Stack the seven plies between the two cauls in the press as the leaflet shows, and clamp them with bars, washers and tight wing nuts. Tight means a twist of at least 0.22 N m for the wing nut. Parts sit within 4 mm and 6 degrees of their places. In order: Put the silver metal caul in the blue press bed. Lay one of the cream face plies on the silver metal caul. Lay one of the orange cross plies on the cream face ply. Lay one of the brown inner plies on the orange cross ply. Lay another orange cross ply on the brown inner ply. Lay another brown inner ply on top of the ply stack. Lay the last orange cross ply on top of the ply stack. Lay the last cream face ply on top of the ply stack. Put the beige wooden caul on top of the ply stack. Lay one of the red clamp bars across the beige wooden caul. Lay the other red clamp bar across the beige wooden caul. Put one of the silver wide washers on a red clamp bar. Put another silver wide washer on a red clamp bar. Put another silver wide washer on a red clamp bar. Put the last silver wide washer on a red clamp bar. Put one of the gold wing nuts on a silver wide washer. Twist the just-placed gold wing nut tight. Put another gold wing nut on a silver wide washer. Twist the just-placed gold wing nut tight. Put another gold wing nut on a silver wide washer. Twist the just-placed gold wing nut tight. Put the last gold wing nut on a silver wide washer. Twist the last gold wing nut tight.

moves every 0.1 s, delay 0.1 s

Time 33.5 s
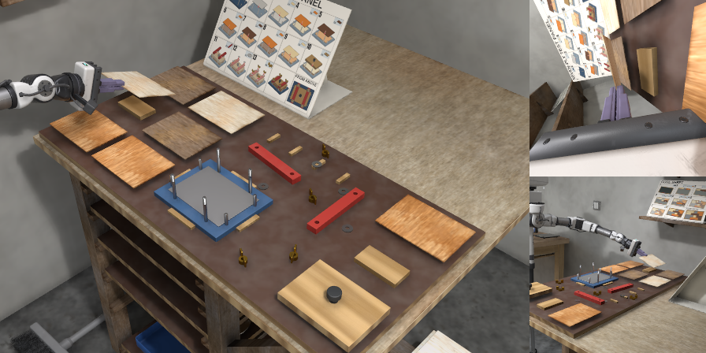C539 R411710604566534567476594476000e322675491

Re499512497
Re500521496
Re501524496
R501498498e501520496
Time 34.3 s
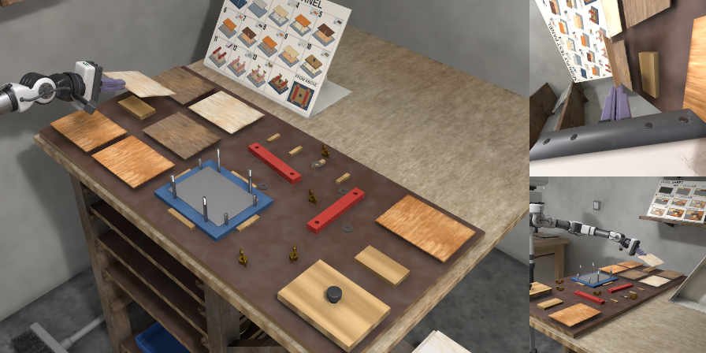C539 R413707600566534567476594476000e320682489

R523479459e490509489
R524483456499500500500e494516490
R526486454498501501500e497518492
R528490451e500519494
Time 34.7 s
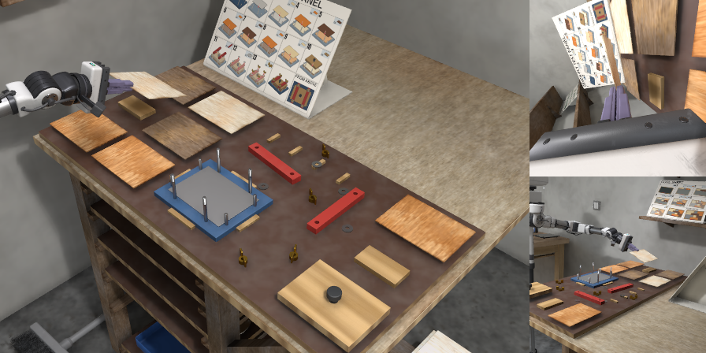C539 R423699582566535567475594475000e316686484

R529493450498501502500
R528495449
R528496449498500502500
R529496449498500502500
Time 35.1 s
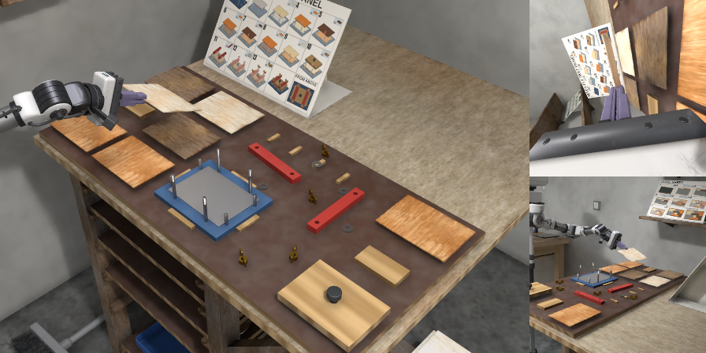C539 R435696560565538565473592473000e318693483

R529496450498501502500
R528496450498501502500
R528496449498501502500
R528497450498501501500
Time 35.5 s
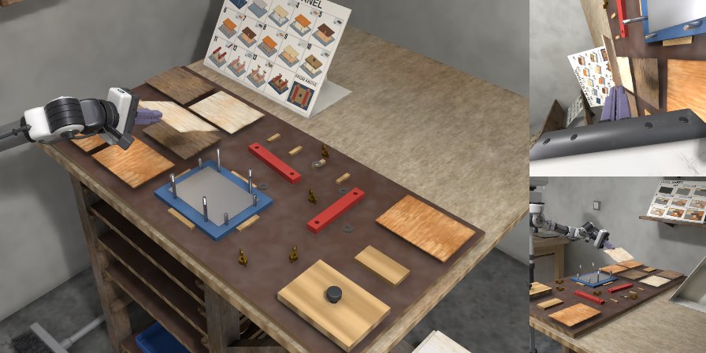C539 R447694539564542564470591470000e325696488

R526498453498501501500
R525499456
R524500458
R522504461
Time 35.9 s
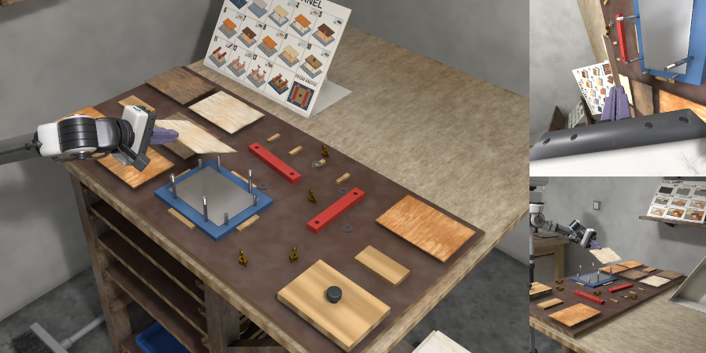C539 R456693522565544562469590469000e333697493

R518510469501500500500e526506510
R513517479502500499500e516510502
R507525490503500497500e502518492
R503530498503500496500
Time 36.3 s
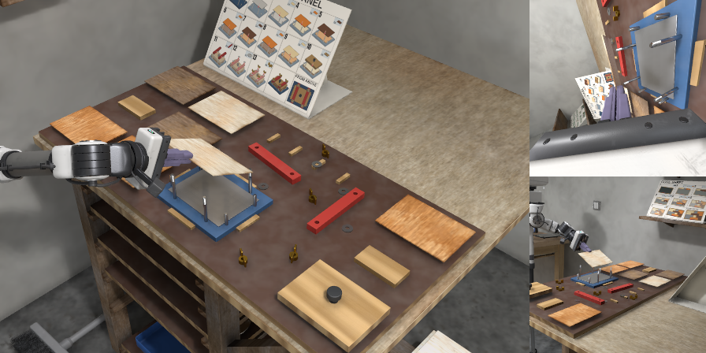C539 R465699508565542563470591471000e344703496

R502527501503500496500
R501519501
R501510500501500499500
hold
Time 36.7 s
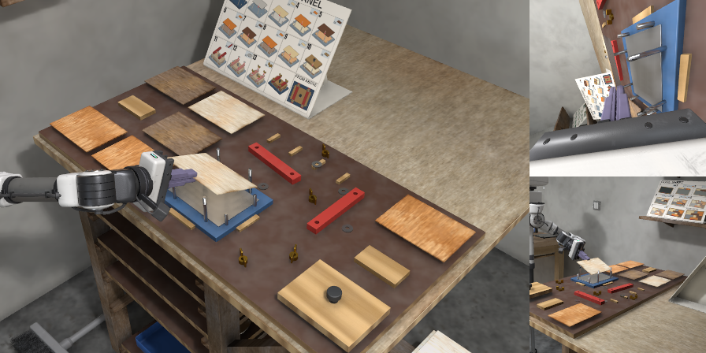C539 R465709508567537565474593474000e341709491

hold
R499505502
R499510504
R500513504
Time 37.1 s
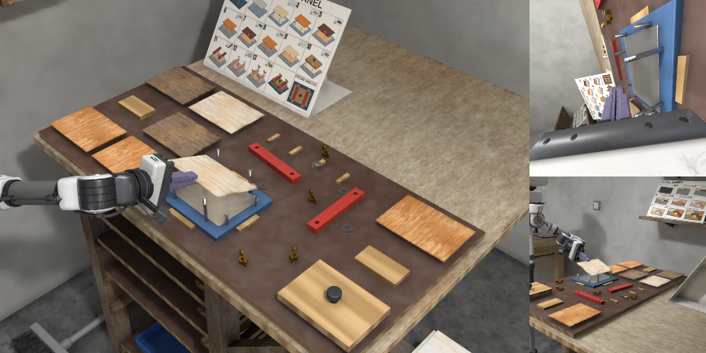C539 R465710509567537565474593474000e340710490

R501514502
R501514501
R500512501500499501513
R500507500
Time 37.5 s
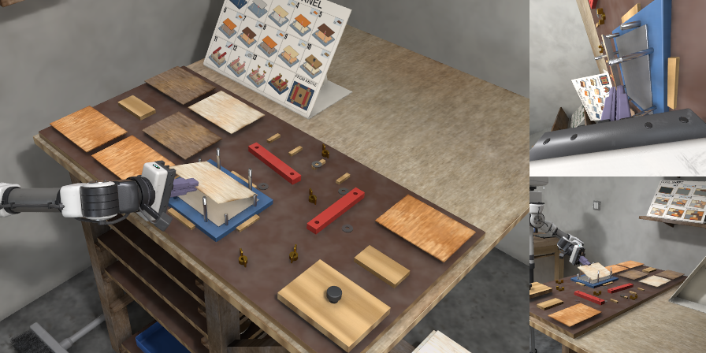C539 R465716510566537565474593474000e339712488

R500503499500500500500
R500500500
R500500500
R500505500498500502500
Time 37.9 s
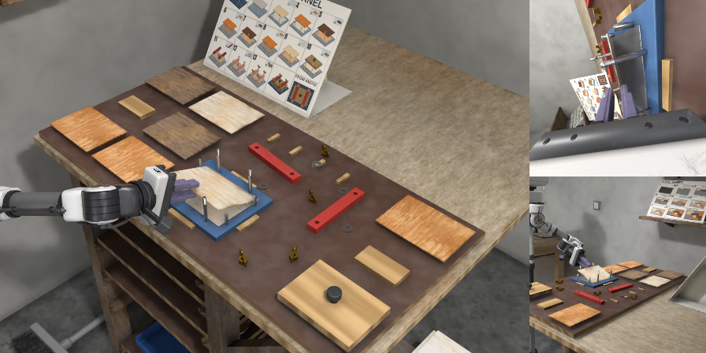C539 R465717510566537565474593474014e339713488

R499511499496499505500
R499515499494499506500
R498518498494499506500
R496514497496500505500
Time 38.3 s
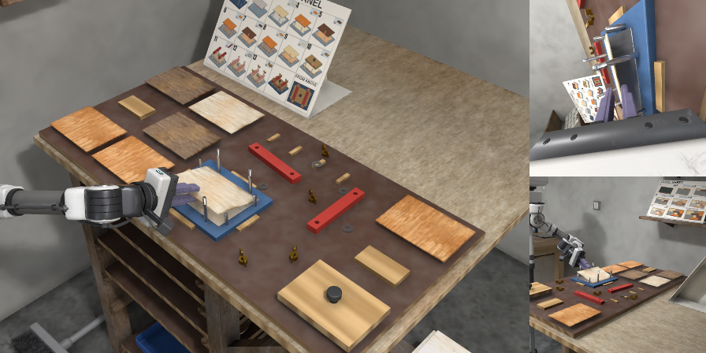C539 R465722509563545563468589468014e341712489

R495507495497500503500
R494501494
R494498494
R496494496
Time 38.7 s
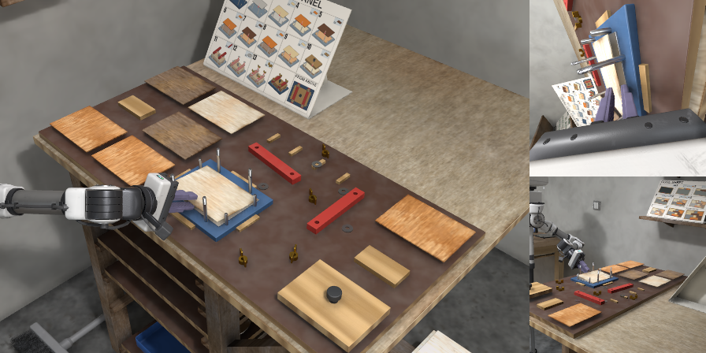C539 R463725508561550562465587465014e340712489

R498491498
hold
R500498500
hold
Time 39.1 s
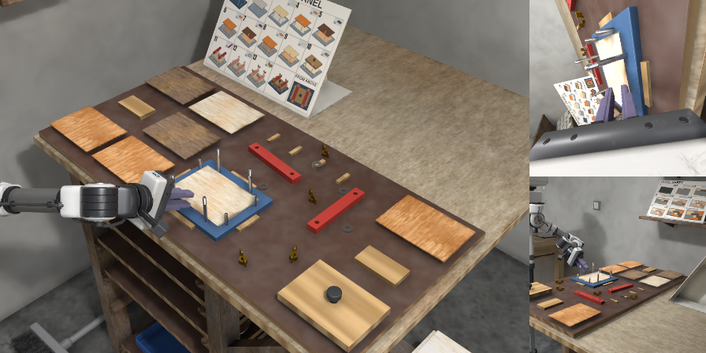C539 R462722507561550562465587465014e340711489

hold
R501491500
R501481501
R501467503
R500459504
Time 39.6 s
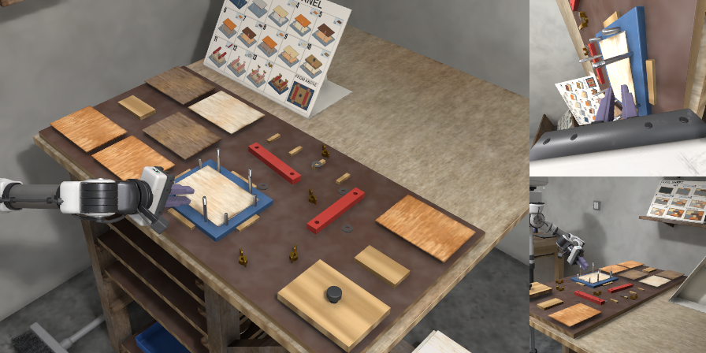C539 R462717507561550562465587464014e342708492

R490463509500500501500
R478475515499500502500
R463488523498500502500
R454496528497500502500
